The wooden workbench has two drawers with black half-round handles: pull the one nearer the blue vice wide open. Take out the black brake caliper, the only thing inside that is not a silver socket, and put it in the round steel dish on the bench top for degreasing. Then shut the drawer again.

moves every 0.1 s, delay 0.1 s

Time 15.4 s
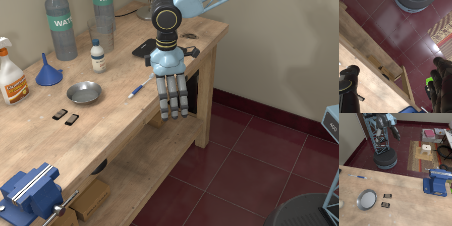C541 R496686486500600500524500403152t500408676i530590678m500590678r470590678e603573488

hold
R499502498500501501500t500503500i500497500m500497500r500497500
R497506495499503503500t500507500i500493500m500493500r500493500
R494511490498506505500t500510500i500490500m500490500r500490500
R493514488497508507500t500510499i500490499m500490499r500490499
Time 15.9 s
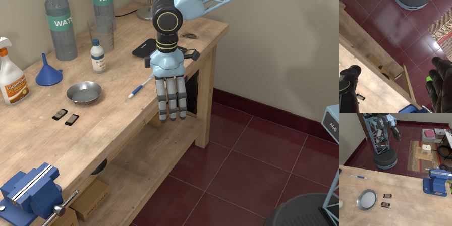C541 R495688484496600499520500402145t500415677i530583679m500583679r470583679e603573488

R491517485496510509500t500509499i500490499m500490499r500490499
R490519483496511511500t500507500i500490500m500490500r500490500
R488521481496512513500t500507500i500490500m500490500r500490500
R488522480495513514500t500507500i500489500m500489500r500489500
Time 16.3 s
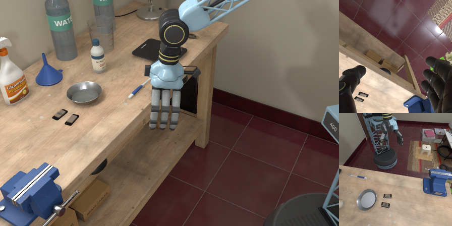C541 R490696477481598496504496400122t500424676i530570678m500570678r470570678e604572486

R488521481495514514500t500507500i500489500m500489500r500489500
R489519482495514514500t500508499i500489500m500489500r500489500
R489518484495513514500t500508499i500489500m500489500r500489500
R491517485495513514500t500509500i500488500m500488500r500488500
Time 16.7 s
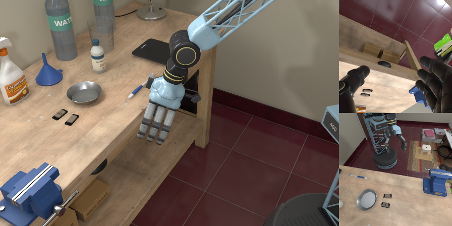C541 R484705470462592495485488402100t500433676i530556678m500556678r470556678e603572481

R492516488495513514500t500509500i500488500m500488500r500488500
R493516489494513515500t500510500i500488500m500488500r500488500
R494515491494512515500t500510500i500489500m500489500r500489500
R495515493494512515500t500510500i500489500m500489500r500489500
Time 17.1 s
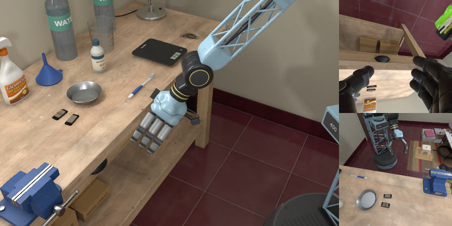C541 R480711465443582496471476407076t500443676i530542678m500542678r470542678e601573473

R496515494493512514500t500510500i500495500m500495500r500495500
R496516495493512514500t500511500i500495500m500495500r500495500
R495516497493512515500t500512500
R495516497493511515500t500512500i500497500m500497500r500497500
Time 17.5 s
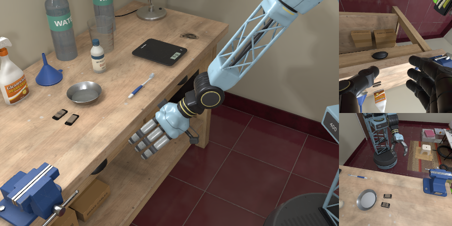C541 R478717463427569500462460417057t500455676i530535678m500535678r470535678e596576464

R495517499492511515500t500503500i500497500m500497500r500497500
R494519501491511514500t500510498i500493499m500493499r500493499e473521496
R493520501491511514500t500502500i500499500m500499500r500499500e469525498
R492521501491511515500t500504499i500499500m500499500r500499500
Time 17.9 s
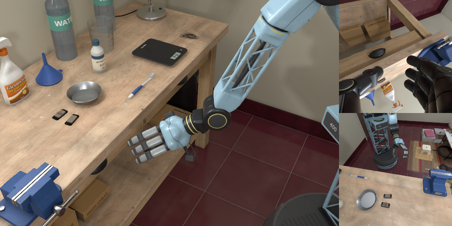C541 R475724463415553505459442429043t500464675i530530678m500530678r470530678e586585462

R492522501491510515500t500500501i500503500m500503500r500503500
R491523502491510515500
R490523503491510515500i500502500m500502500r500502500
R489524503491509515500
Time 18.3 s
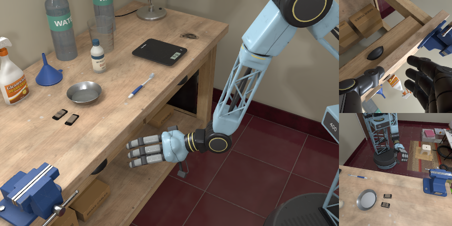C541 R471733464407536512464425444046t500464676i530533678m500533678r470533678e571599460

R489526503491509515500
R489526503491510515500
R489526503491510515500
R488526504491509515500
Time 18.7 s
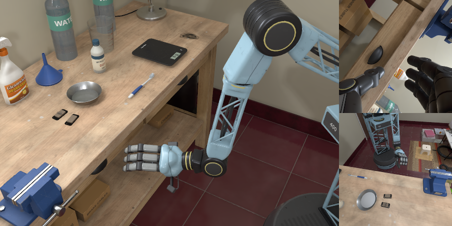C541 R466743466404518522474412459046t500464676i530533678m500533678r470533678e558618458

R488527505491509515500
R488527504491509515500
R489528504491510515500e478558502
R489528506491509515500
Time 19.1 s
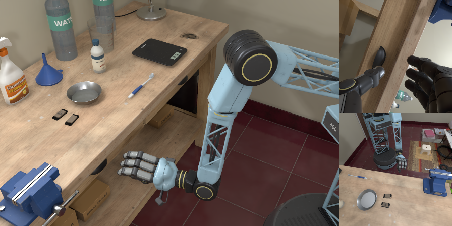C541 R461754468406501533490404474046t500464676i530533678m500533678r470533678e548641458

R490528507491509515500
R490526506492508514500
R492524506493507512500
R494520506494505510500
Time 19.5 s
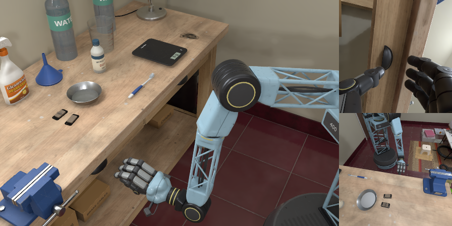C541 R457765471412488545507401486046t500464676i530533678m500533678r470533678e543662459

R495516504495504507500
R496512503497503505500
R498507503498502503500
hold
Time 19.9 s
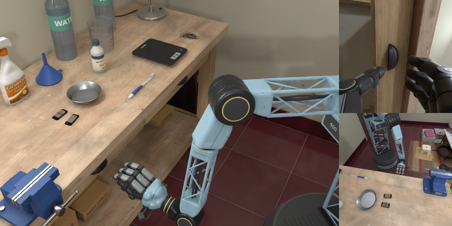C541 R456770473415483550514401491046t500464676i530533678m500533678r470533678e542672459

hold
hold
R498500500
R491499505
R484498510
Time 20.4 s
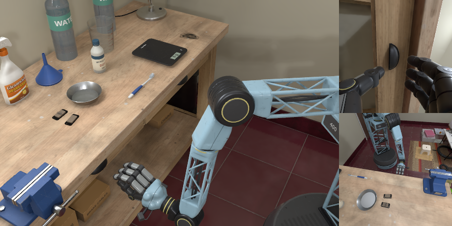C541 R455770473415483550515401491046t500464676i530533678m500533678r470533678e542672460

R477496516
R474496518
R474497518
R476498516
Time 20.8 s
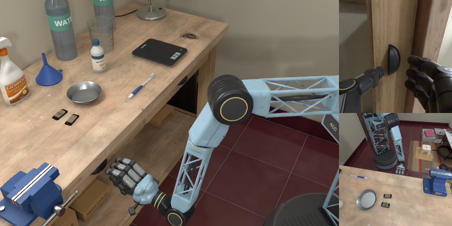C541 R445769480415483551515402491046t500464676i530533678m500533678r470533678e541673463

R480498513
R484499510
R490500506
R493500504t500502499i500499500m500499500r500499500
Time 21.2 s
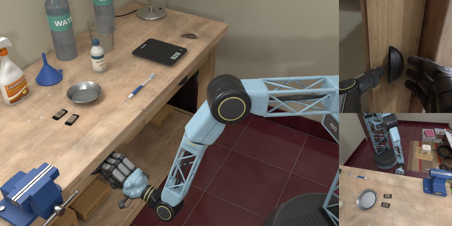C541 R437768485415483550515402491046t500464676i530533678m500533678r470533678e541675466

R495499503i500500501m500500501r500500501
R493498504t500508498i500496499m500496499r500496499
R492498505t500517496i500491498m500491498r500491498
R491497506t500525492i500486496m500486496r500486496
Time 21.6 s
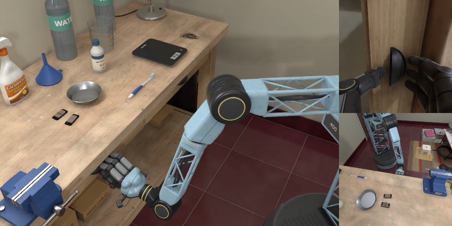C541 R436769486415484550513401492042t500468674i530533678m500533678r470533678e541675466

R492498505
Rt500515495i500487497m500487497r500487497
R500499501t500509499i500488498m500488498r500488498
R505499498i500487497m500488497
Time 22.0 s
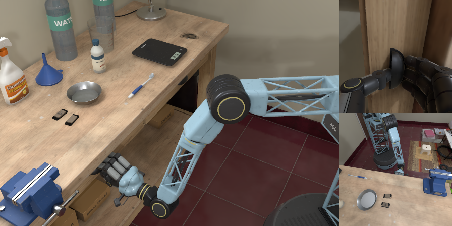C541 R434769487415484550514401492017t500485669i530526676m500526676r470526676e541675466

R511499494t500510498i500487497m500487497r500487497
R519500490
R529500484
R537500480
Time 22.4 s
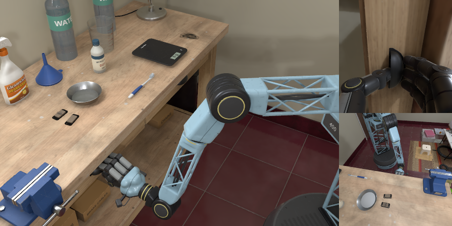C541 R438768484415484550514401492017t500484671i530524678m500524678r470524678e541673465

R544500476500500501500e502490489
R548500473500500500500e502490489
R550499471500500499500
R551499471
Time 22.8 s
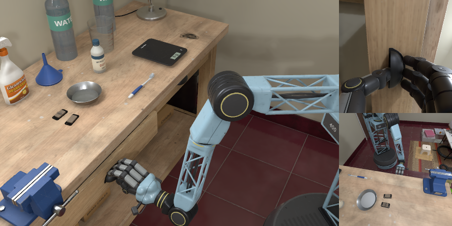C541 R455768474415486550512401493016t500484671i530524678m500523678r470523678e542667460

R552499471499500500500
R552499470499500499500
R552499470499500498500e507492465
R552499470e514488442
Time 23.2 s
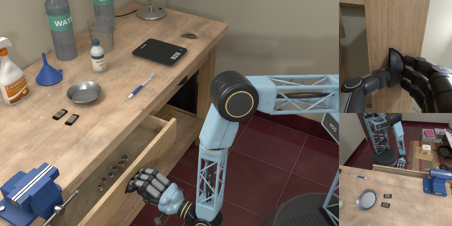C541 R475768462414489551510401494017t500483672i530523678m500523678r470523678e544663451

R552499470499500499500e519489434
R553499470499500499500t500514494i500491496m500491496r500491496e516494451
R552499471499500498500e511496470
R550499473499501498500e509498477
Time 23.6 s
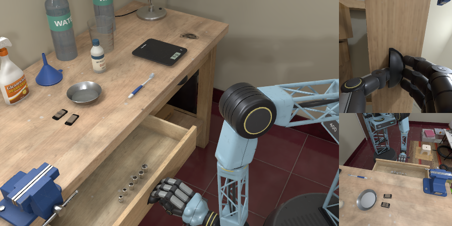C541 R495768450414491550508400496017t500482672i530523677m500523677r470523677e550660431

R545499476e514497466
R539499479499500499500e521496455
R532499483e522494457
R526499486500500499500e521495463
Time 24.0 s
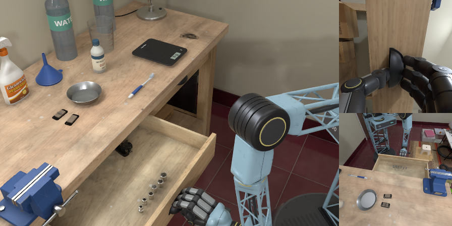C541 R511768441414494551505400497017t500482672i530523677m500523677r470523677e557658416

R519499490e518496470
R514499494e512496481
Re506497491
R505499499
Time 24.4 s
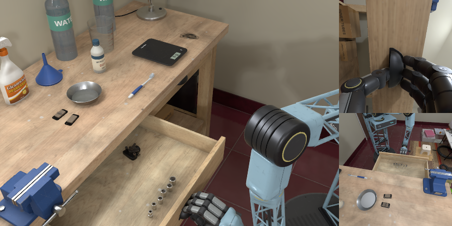C541 R517768437414494551505400497017t500482672i530523677m500523677r470522677e562657408

hold
hold
R500499500
hold
hold
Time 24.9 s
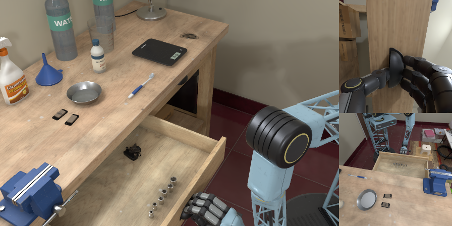C541 R517768437414494551505400497017t500482672i530523677m500523677r470522677e562657408

R501499500
R500500500
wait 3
Rt500510496i500494498m500494498r500494498
R502499500t500503499i500498500m500498500r500498500e505498493
R504499499t500499500i500501500m500501500r500501500e507497490
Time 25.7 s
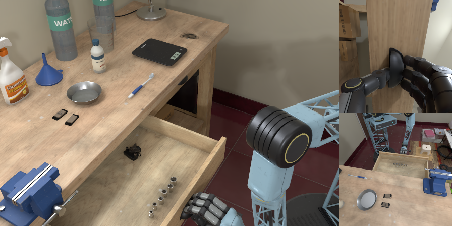C541 R517768437414494551505400497017t500483672i530523677m500523677r470523677e562657406

Re505497493
R503499500t500500499m500501500r500501500
Ri500501500r500501500
Rt500499500i500503500m500503500r500503500
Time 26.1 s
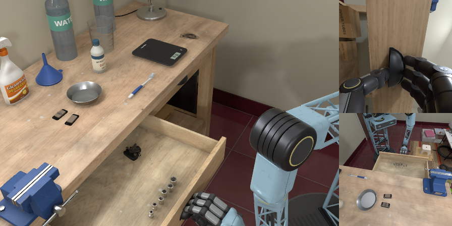C541 R517768437414494551505400497023t500479673i530525677m500525677r470525677e563657405

Rt500491501i500509500m500509500r500509500
Rt500483502i500513500m500513500r500512500
Rt500477502i500513500m500513500r500513500
Rt500482502i500512501m500512501r500512501
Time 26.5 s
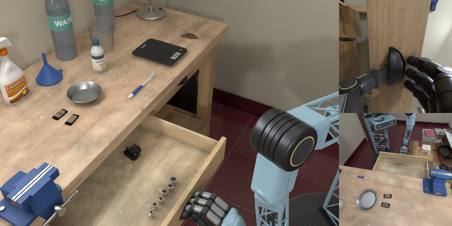C541 R518768437414494551505400497049t500465675i530537677m500537677r470536677e564657405

Rt500486501i500511501m500511501r500512501
R500500500t500487501i500511501m500512501r500512501
Rt500488500i500507500m500507500r500507500
Rt500489501
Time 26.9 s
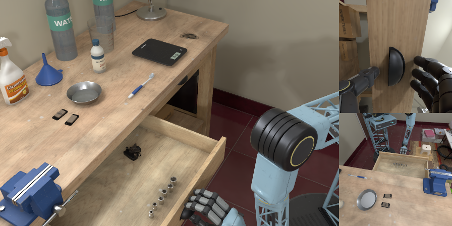C541 R518768437414494551505400497077t500449676i530549678m500549679r470549678e564657405

Rt500492500
Rt500496500
R500501500t500502500e504499494
Rt500504500e507500490
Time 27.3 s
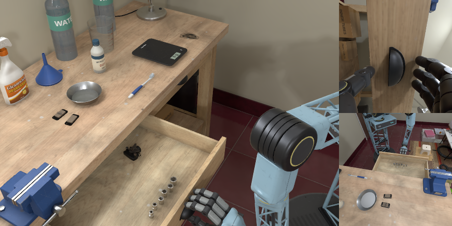C541 R518768437414494551505400497084t500443676i530550678m500550678r470550678e564657404

R501502500t500504500e508500488
R500503501t500503500e508501488
R500503500e508502489
R501503499e508501489
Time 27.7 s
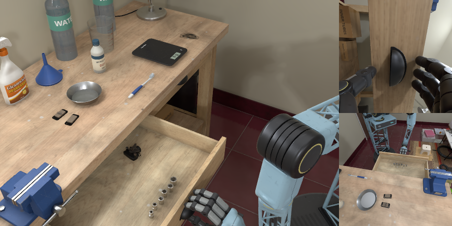C541 R518769437414494551505400497080t500447676i530550678m500550678r470550678e568658399

R505501498e506500492
R509499495500500499500e505498494
R513496495502498497500
R514490495504496494500
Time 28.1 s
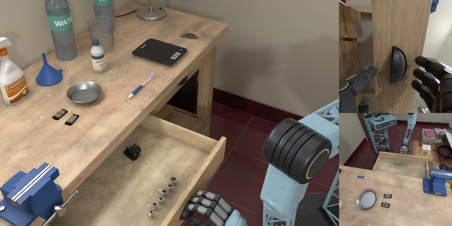C541 R521769435413495550503400496080t500447676i530550678m500550678r470550678e570657396

R513481496505494492500
R509472497506493490500
R505466499507492488500
R501463501507492487500
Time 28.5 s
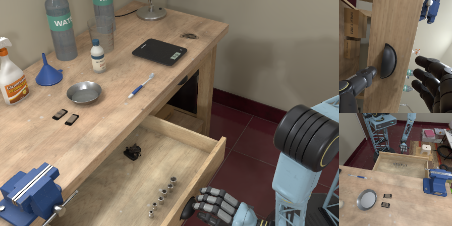C541 R525758434409505541489401487080t500447676i530550678m500550678r470550678e575641396

R496462503506493488500
R493464505506493488500
R489465507506493488500e520441526
R483466512507492487500e529442521
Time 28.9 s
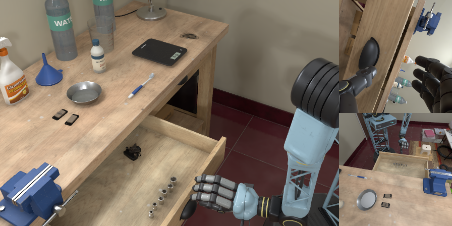C541 R522744436407518532474407476080t500447676i530550678m500550678r470550678e582616406

R478470518508491486500e530447522
R473478526508490485500e518455533
R470487534507490485500
R470496541507490485500
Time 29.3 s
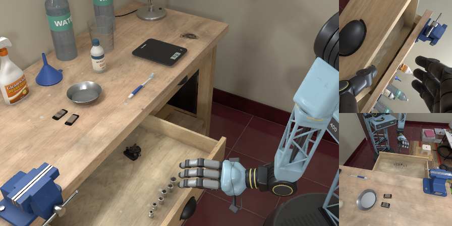C541 R511735446409534522460417461080t500447676i530551678m500550678r470550678e590597418

R472502545507490486500
R475507548507489486500
R476509550507489485500
R478511550507490485500
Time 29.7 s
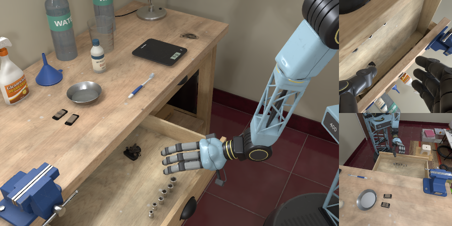C541 R501737465415550513451432445080t500447676i530551678m500550678r470550678e586591437

R479512550507490485500
R478512549507490485500
R478511548507490486500
R477512545508489486500
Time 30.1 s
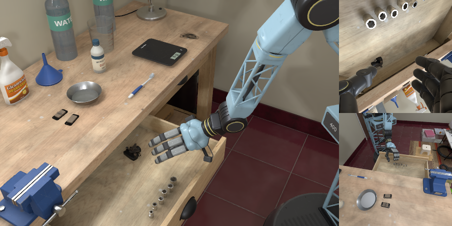C541 R492743486425566508448450431080t500447676i530551678m500550678r470550678e580591454

R477512543508490486500
R478512540507491486500
R480511535506491487500
R481511530506492489500
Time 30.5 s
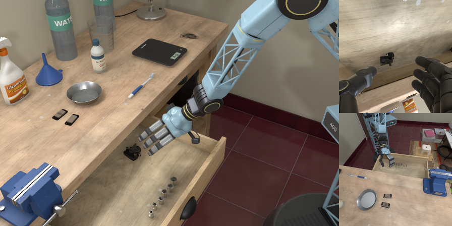C541 R483748502439579507450469419080t500447676i530551678m500550678r470550678e576593472

R484510524505494491500
R488510516504495493500
R491509510503496496500
R495505504502498498500
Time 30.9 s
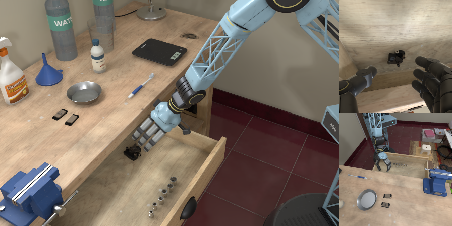C541 R478753511447584508454479413080t500447676i530551678m500550678r470550678e573597485

hold
hold
hold
R495507500
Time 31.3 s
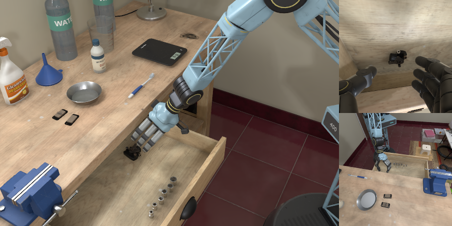C541 R477753511447585508455480413080t500447676i530551678m500550678r470550678e573597485

R490514500
R484521500
R482523500
R482524501
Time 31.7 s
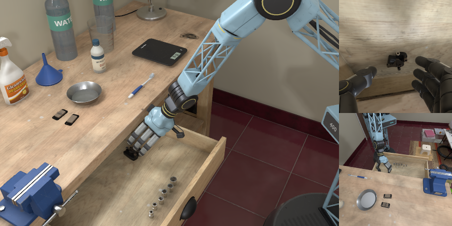C541 R472761511447585508454480413080t500447676i530551678m500550678r470550678e567605486

R484523502
R487520502
R490516501
R493511501
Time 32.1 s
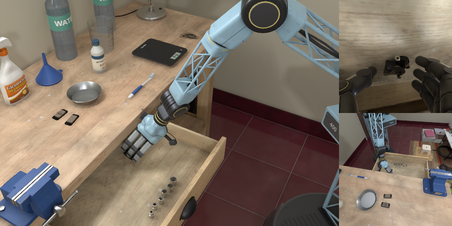C541 R466770511447585508454480413080t500447676i530551678m500550678r470550678e561613486

R495507501
hold
R498504499
Rt500503500i500497500m500497500r500497500
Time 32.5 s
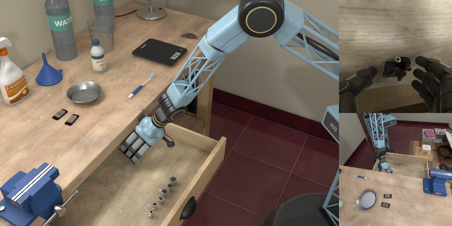C541 R465771512448585510454481413079t500448676i530551678m500550678r470550678e560615485

Rt500507500i500493500m500493500r500493500
Rt500510500i500490500m500490500r500490500
Rt500512500i500489500m500489500r500489500
Rt500512500i500488500m500488500r500488500
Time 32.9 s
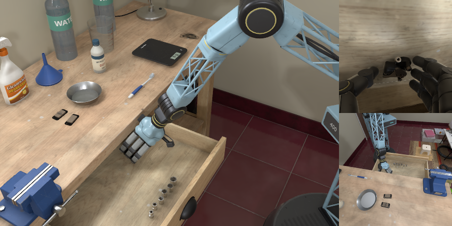C541 R464771512448585510454482413063t500454676i530541678m500541678r470541678e559615485

Rt500512500i500488500m500488500r500488500
Rt500511500i500501500m500495500r500495500
Rt500498500m500495500r500495500
Rt500501499i500497499m500498499r500500499
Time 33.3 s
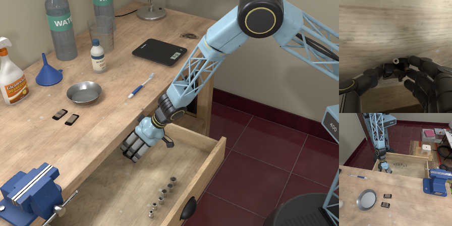C541 R464771512447585509454481413048t500463676i530538678m500534679r470531678e559615486

Rt500503499i500494499m500495498r500499499
Rt500507499i500493499r500498499
Rm500495499
hold
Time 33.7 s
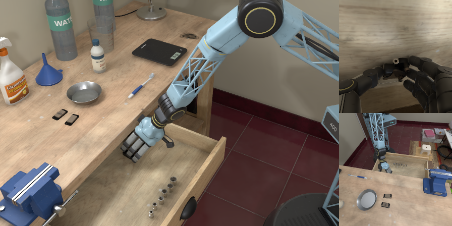C541 R464771512447585509454481413047t500463675i530535678m500533678r470529677e559615486

Rt500507499i500495499m500494499r500498500
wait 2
R504501497
R508501495
R512501493
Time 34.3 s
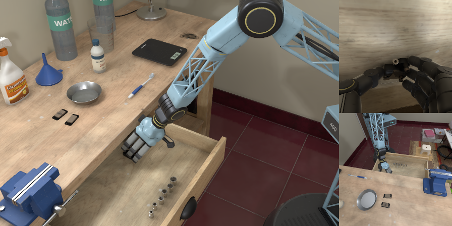C541 R466771511447584509454480413046t500464675i530534678m500533678r470527677e560615484

R515501491t500507499i500495500m500493499r500499500
R519501489
R522501487
R522501487
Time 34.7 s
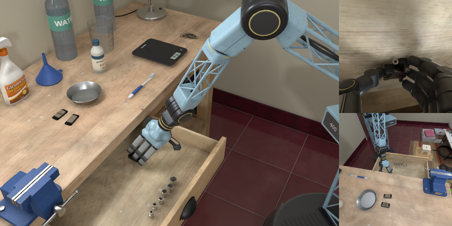C541 R473771507447584508455480413045t500464676i530534678m500533678r470527677e561612477

R521501488
R517501489
R514501491
R510501495
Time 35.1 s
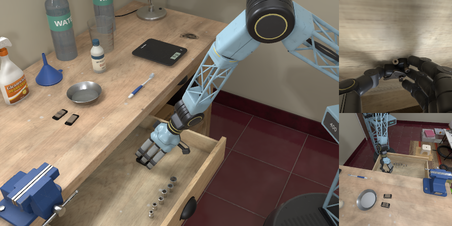C541 R479771502447584508455480413045t500464676i530534678m500533678r470527677e562610470

R508501496t500505499i500496499m500494499
Rt500502500i500499500m500498500
Rt500499500i500501500m500501500
Rr500501500
